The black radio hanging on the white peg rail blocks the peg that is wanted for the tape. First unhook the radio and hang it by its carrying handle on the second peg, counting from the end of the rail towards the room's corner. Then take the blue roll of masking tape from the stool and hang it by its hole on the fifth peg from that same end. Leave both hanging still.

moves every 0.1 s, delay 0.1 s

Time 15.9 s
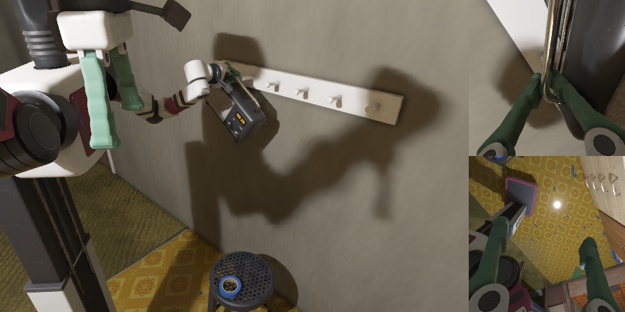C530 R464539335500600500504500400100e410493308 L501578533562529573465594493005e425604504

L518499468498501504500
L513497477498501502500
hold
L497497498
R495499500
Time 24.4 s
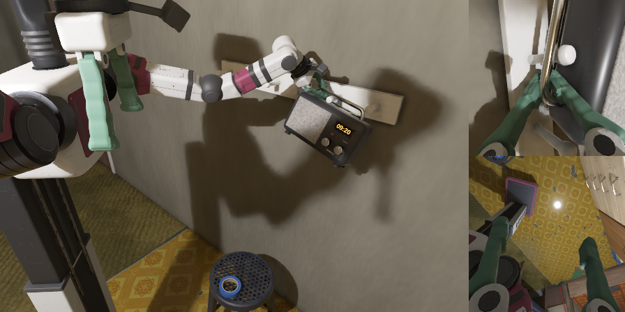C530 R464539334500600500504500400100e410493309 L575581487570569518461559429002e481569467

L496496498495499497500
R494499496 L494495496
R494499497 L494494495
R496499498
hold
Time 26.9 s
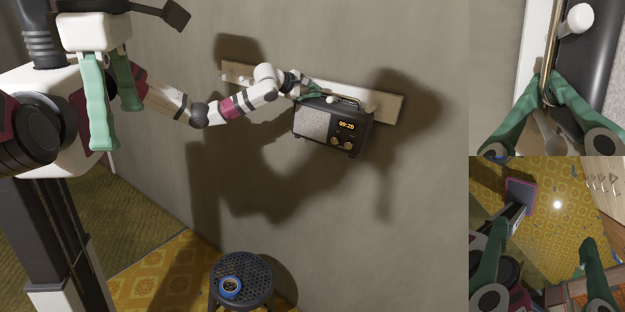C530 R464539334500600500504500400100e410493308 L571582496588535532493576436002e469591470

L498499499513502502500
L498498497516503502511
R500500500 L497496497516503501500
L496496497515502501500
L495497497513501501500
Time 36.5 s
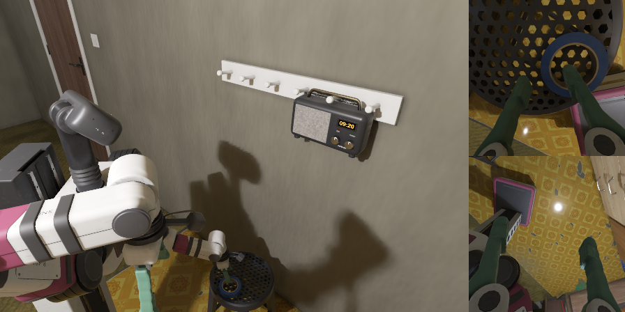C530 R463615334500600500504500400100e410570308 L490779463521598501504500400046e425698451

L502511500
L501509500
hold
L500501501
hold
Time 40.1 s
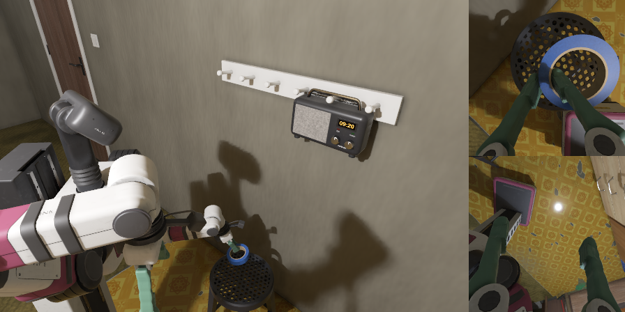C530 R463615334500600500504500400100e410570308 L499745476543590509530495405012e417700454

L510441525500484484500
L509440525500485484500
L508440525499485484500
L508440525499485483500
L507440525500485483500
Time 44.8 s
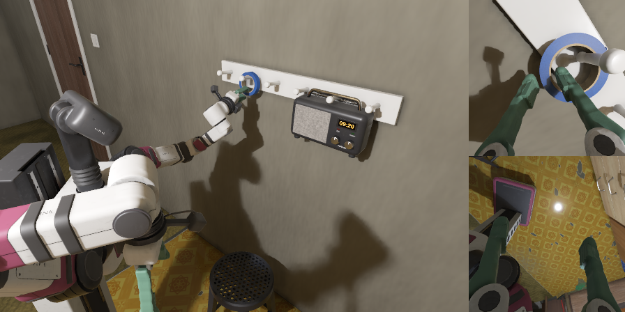C530 R463615334500600500504500400100e410570308 L508598548553491585531409471026e445651516

L480500472
L478502467
L477503464
L478503464
L484503473
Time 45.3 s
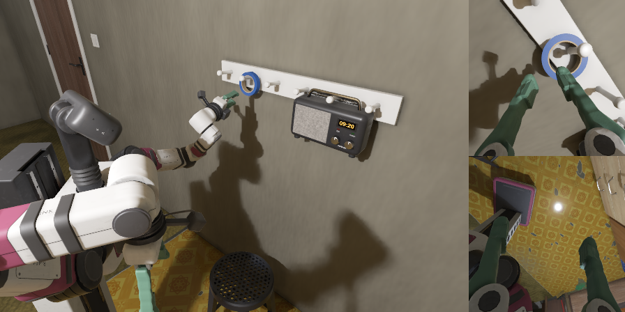C530 R463615334500600500504500400100e410570308 L497599532553490584530409470031e450656511

L490502483
L495501492
hold
hold
hold
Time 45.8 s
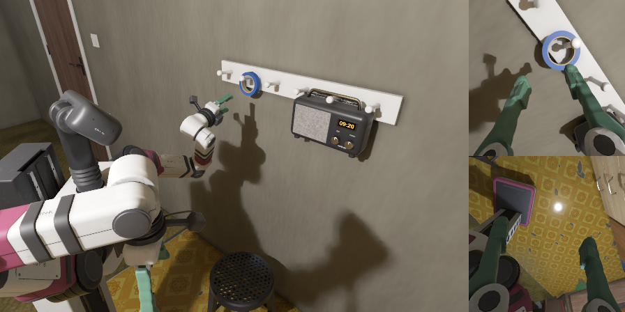C530 R463615334500600500504500400100e410570308 L492600523553490584530409471050e458660501

hold
hold
hold
hold
hold
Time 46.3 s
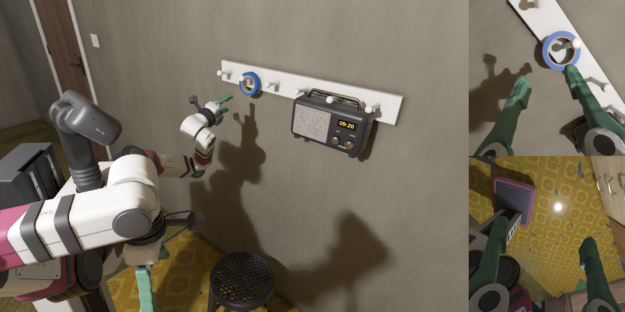C530 R463615334500600500504500400100e410570308 L492600524553490585530409471050e458660501

hold
hold
hold
hold
hold
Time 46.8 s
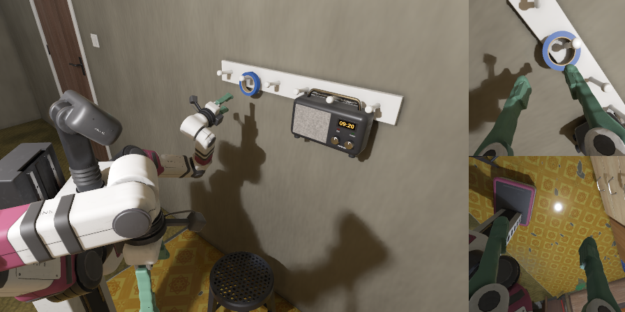C530 R463615334500600500504500400100e410570308 L492600524553490585530409471050e458660501

done
